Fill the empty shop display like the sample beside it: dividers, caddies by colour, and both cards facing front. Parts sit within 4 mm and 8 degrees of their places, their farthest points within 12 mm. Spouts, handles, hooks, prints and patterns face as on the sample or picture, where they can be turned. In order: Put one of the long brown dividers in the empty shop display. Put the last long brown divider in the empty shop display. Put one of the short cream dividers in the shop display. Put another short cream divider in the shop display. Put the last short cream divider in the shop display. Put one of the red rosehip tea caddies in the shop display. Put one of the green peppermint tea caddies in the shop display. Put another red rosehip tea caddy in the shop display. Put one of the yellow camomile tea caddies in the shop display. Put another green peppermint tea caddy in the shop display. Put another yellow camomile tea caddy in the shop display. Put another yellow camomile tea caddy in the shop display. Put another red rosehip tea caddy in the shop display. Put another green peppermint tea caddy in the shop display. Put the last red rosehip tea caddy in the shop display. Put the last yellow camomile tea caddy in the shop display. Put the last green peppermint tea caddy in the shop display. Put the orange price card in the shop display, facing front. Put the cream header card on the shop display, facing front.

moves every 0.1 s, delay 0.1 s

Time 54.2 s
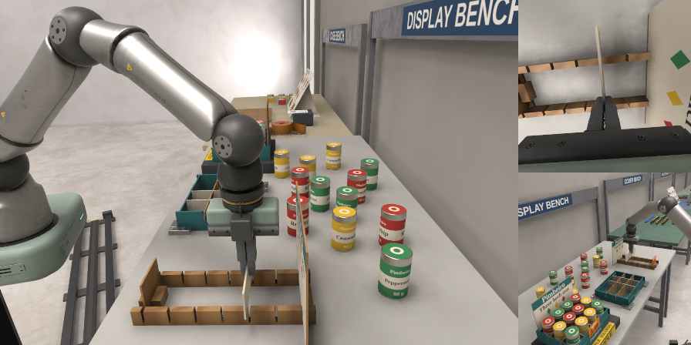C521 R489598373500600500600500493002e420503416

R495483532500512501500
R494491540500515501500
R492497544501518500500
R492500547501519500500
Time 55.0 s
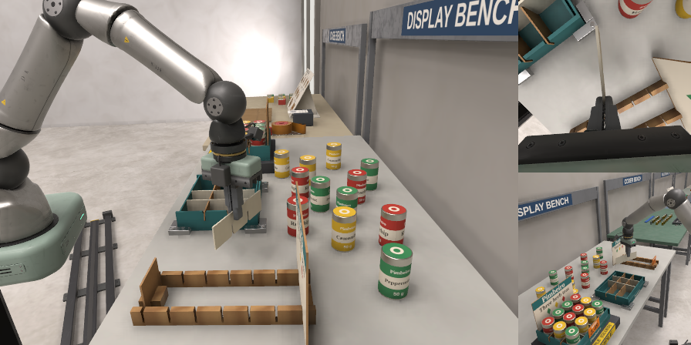C521 R482592409501600501585500447002e409491436

R493500547501519500500
R493501548500518500500
R492500547500518500500
R492500547501518500500
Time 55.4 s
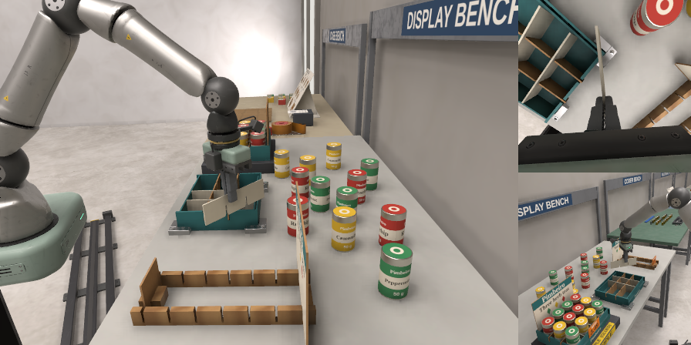C521 R478592430501600501566500425002e403488447

R492500547501519500500
R492501547500519500500
R493500547500518499500e487500525
R493500547500518499500
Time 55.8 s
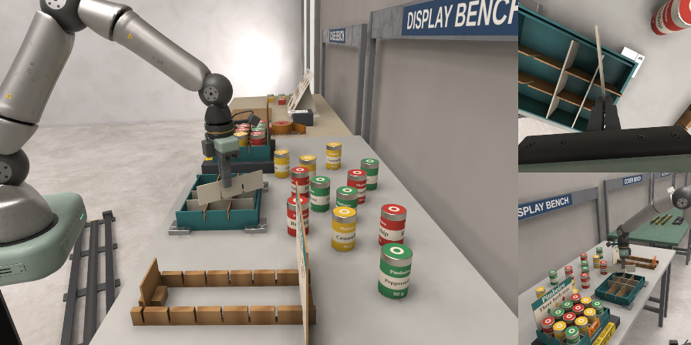C521 R474592451502600501542500409002e397486456

R492501547500519500500
R492502547501519500500
R492502546501518500500
R493503541500516500500
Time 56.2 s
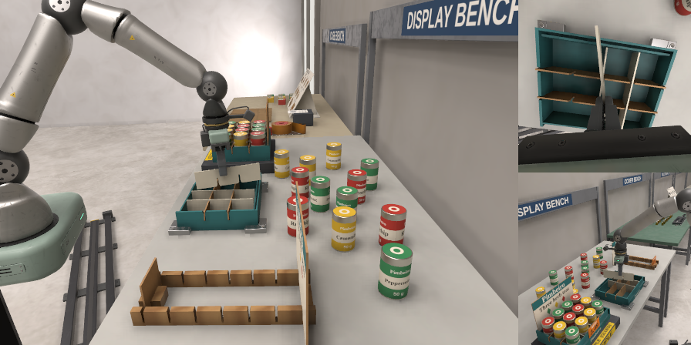C521 R470593471503600501515500401002e391487467

R495504535500514499500
R496503525500510499500
R497502515500506500500
R499501507
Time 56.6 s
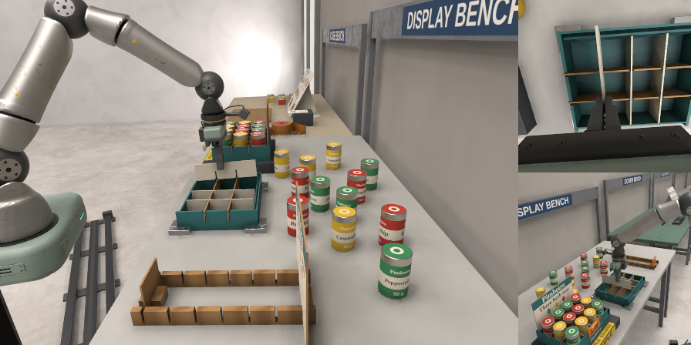C521 R467594485504600500497500400002e388489474

hold
hold
hold
R500502499
R500504499
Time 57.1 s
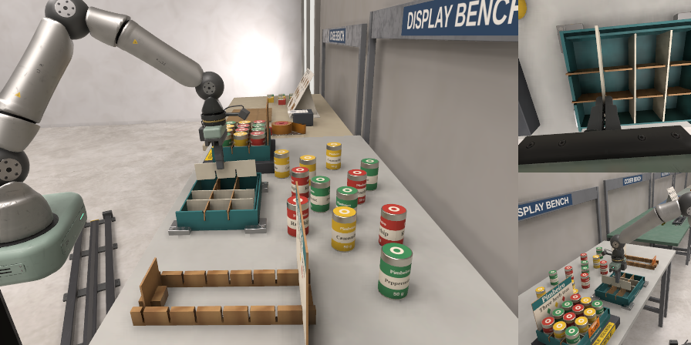C521 R467594486504600500495500400002e387490475

R500505500
R500505500
R500506500
R500506500
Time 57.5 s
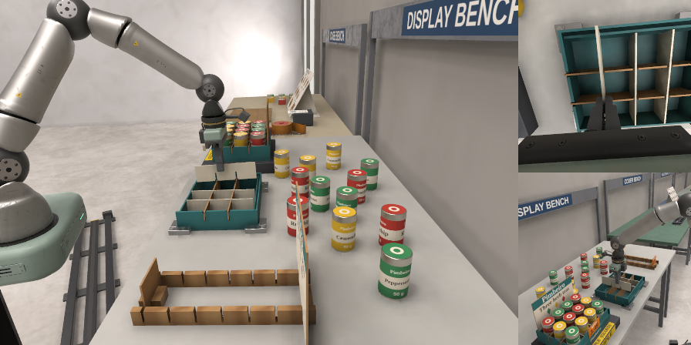C521 R467596486504600500495500400002e388490475

R498505500
R497504500
R498504501
R499505501
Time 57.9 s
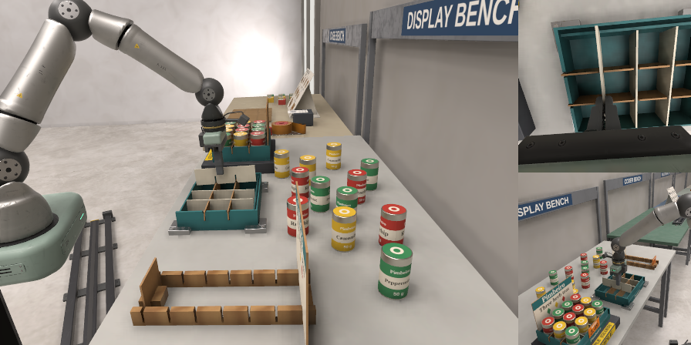C521 R466598485504600500495500400002e389491476

R500506500e501504505
R500506500500501501500
R500507500500501502500
R501507499
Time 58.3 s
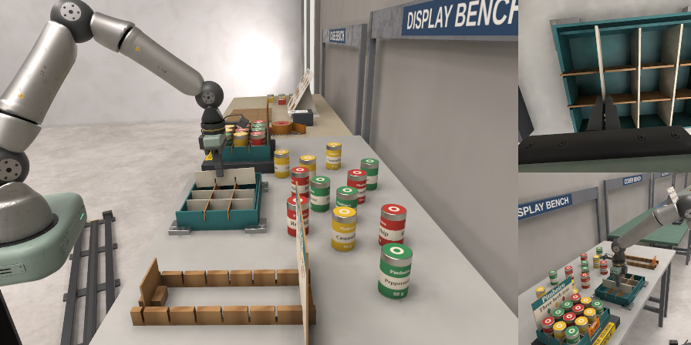C521 R466600486503600500495500400002e389492477

R501507499500500502500
R501507499500500502500
R500507500
R500506500
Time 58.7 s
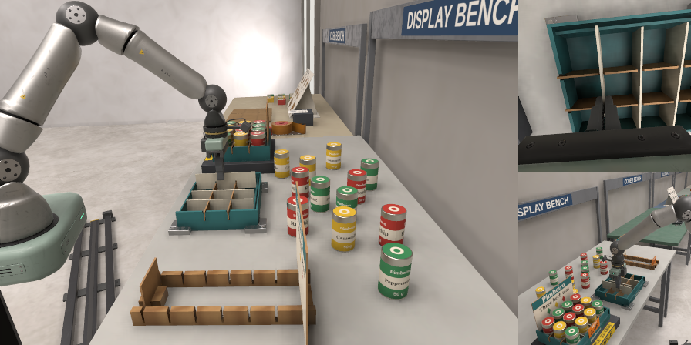C521 R466603486501600500495500400002e391494478

R500506499
R500507499500500501500
R500507499
R501507499
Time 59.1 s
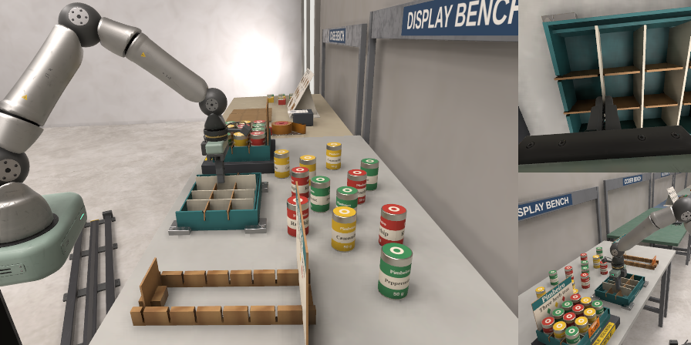C521 R466605486501600500495500400002e392495478

R500507500
R500507500
R500507499
R501507499
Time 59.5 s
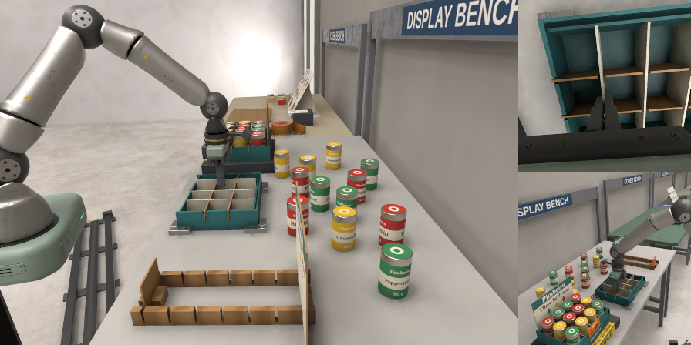C521 R466608486500600500495500400002e394496479

R501506500
R501504500
hold
hold
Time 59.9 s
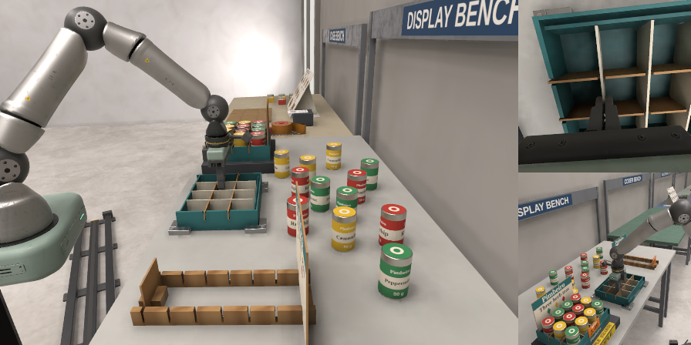C521 R466610486500600500495500400002e395497479

R500500500500500500500
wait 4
R500500500500500500520
hold
hold
hold
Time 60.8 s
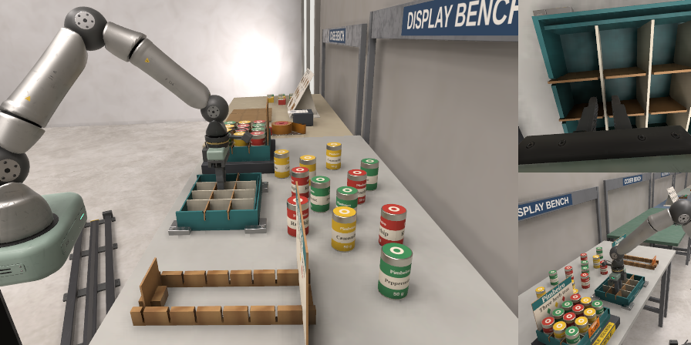C521 R466610486500600500495500400022e394497479

R500498500
R501495499
R501486499
R501475500
